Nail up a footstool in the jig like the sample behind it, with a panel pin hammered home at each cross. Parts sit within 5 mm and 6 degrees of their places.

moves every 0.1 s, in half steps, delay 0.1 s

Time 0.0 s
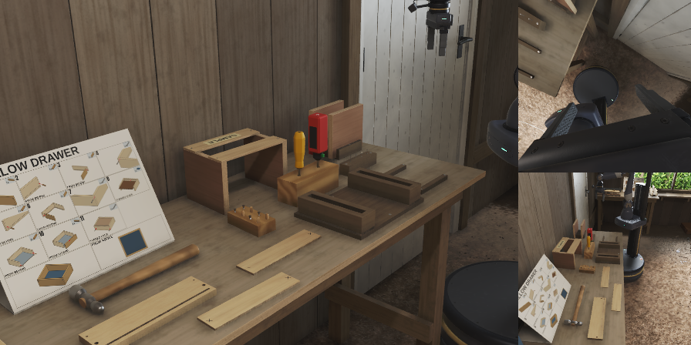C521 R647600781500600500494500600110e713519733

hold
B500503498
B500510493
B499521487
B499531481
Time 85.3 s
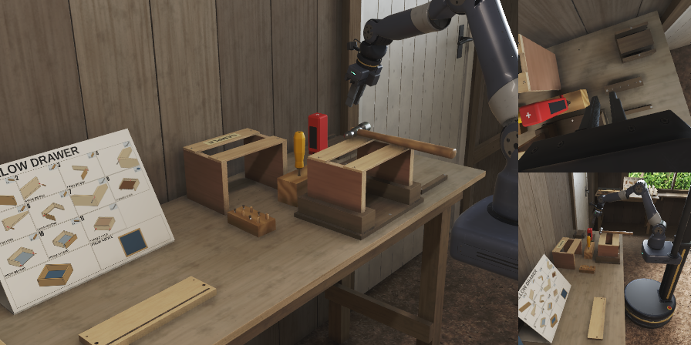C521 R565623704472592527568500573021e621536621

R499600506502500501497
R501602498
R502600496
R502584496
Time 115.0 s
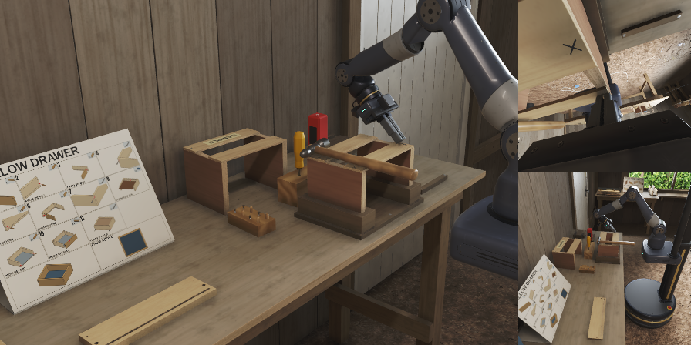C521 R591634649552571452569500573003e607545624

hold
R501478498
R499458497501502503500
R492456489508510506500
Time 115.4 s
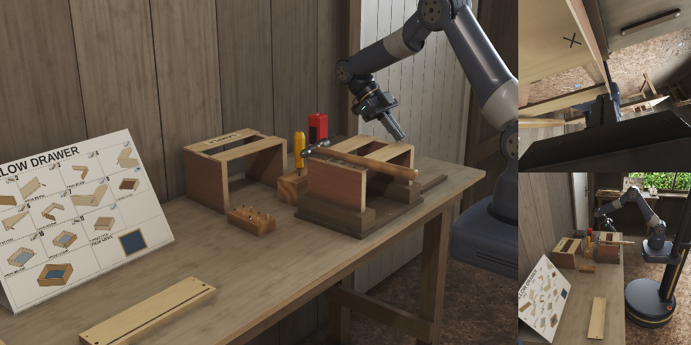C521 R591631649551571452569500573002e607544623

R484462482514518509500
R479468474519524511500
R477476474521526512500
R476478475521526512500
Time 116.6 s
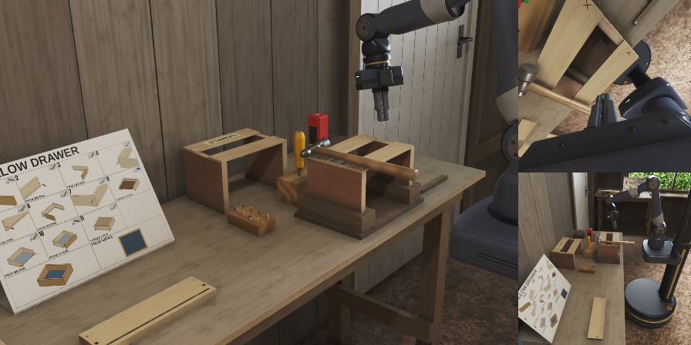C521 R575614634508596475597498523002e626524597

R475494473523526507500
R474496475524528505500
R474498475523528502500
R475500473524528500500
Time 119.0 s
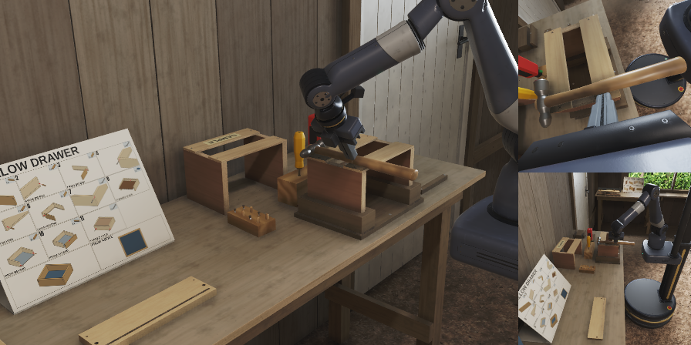C521 R553628607538582542574500432002e601532578

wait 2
R505502503496500498500
R508508502494500495500
R508510502493500492500
R506508501494500493500
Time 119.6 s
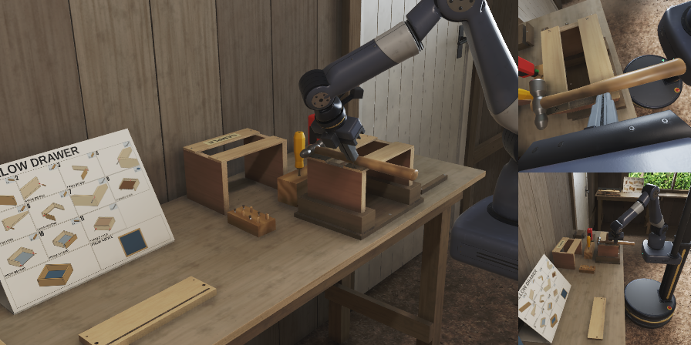C521 R553629607541582540574496433002e600532579

hold
R504502502498500499500
hold
hold
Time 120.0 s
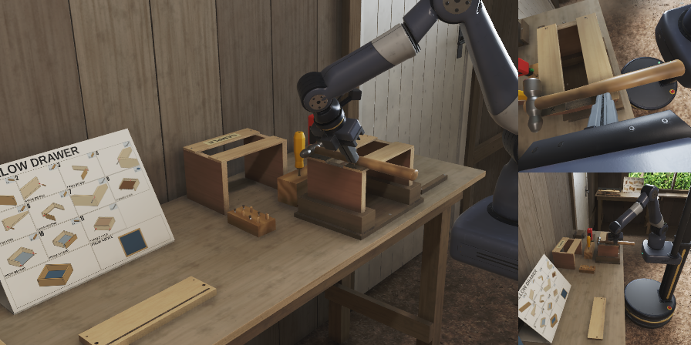C521 R554630607543582538574493433002e599533579

R503498499
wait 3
R502500501
hold
hold
R504500502
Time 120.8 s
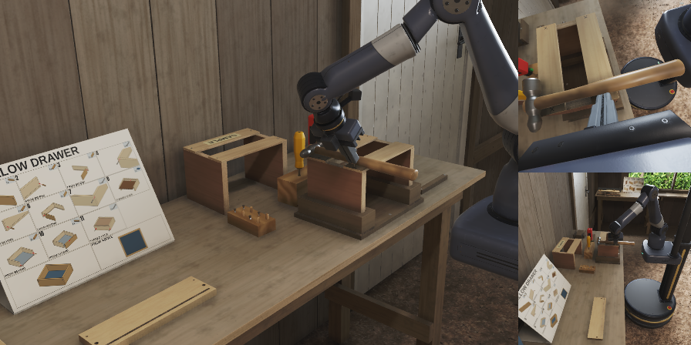C521 R554630607543582538574493433002e598533579

hold
hold
R502500501
R502502501
hold
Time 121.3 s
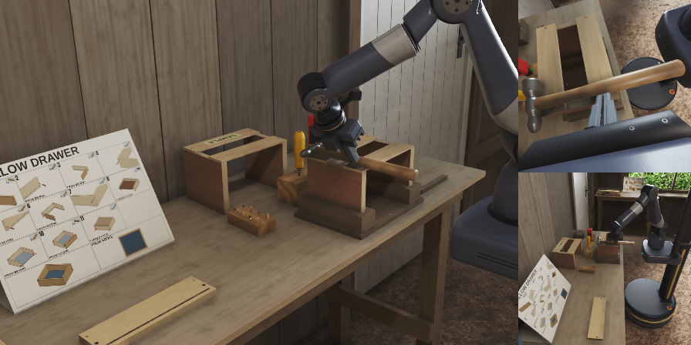C521 R554631607543582538574493433002e598533579

hold
R502500501
R502496501
R504496502
R505498504
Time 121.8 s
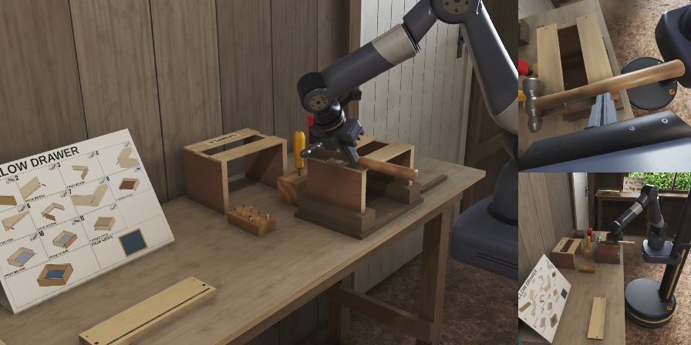C521 R554630607543582538574493433002e599533579

hold
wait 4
R504498502
hold
R504498502
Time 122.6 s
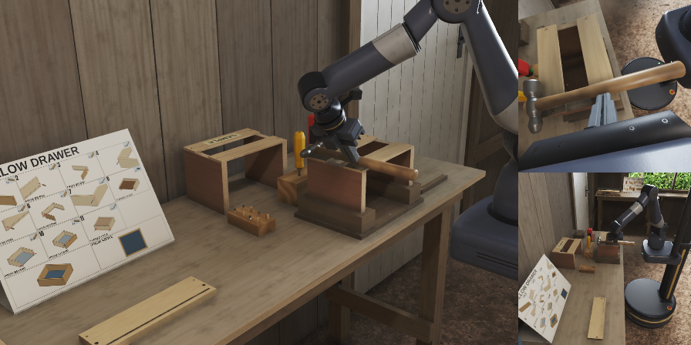C521 R554630607543582538574493433002e599533579

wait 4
R504502502
R504504502
hold
hold
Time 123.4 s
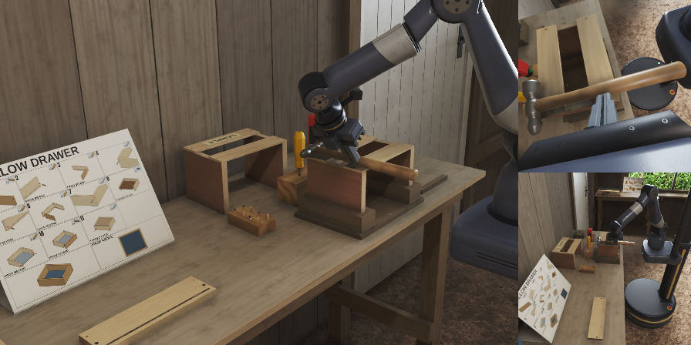C521 R555631608543582538574493433002e599533580

hold
R503502499
hold
R502504501
hold
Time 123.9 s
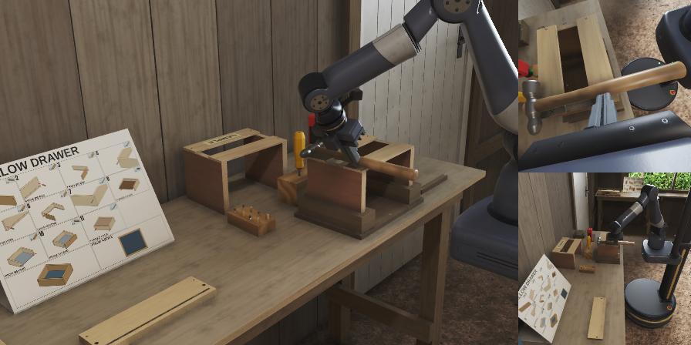C521 R555631607543582538574493433002e599533579

hold
hold
R504502502
hold
hold
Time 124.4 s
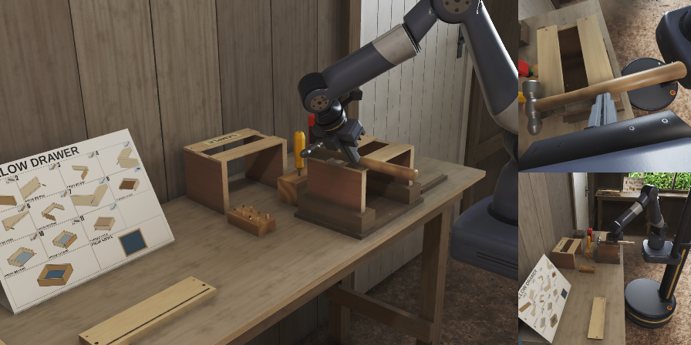C521 R555631608543582538574493433002e599533580

hold
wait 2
R504502502
R505502503
hold
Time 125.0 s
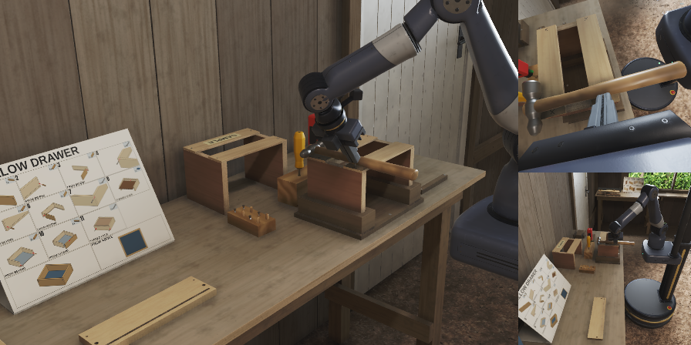C521 R555631608543582538574493433002e599533580

hold
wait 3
R502498501
R502496501
R501496503505502504500
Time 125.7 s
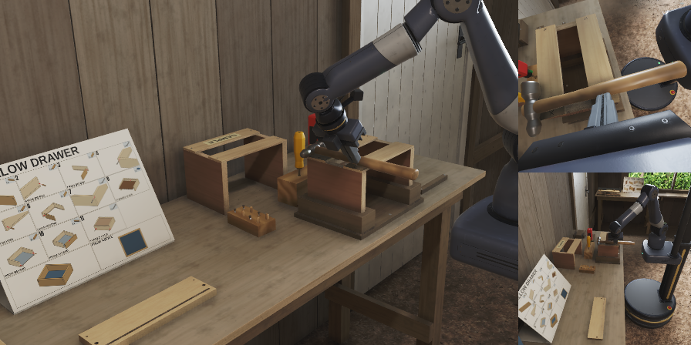C521 R555631608543582538574493433002e599533580

R501498503508502511500
R502498501512502512500
R502498501512502512500
hold
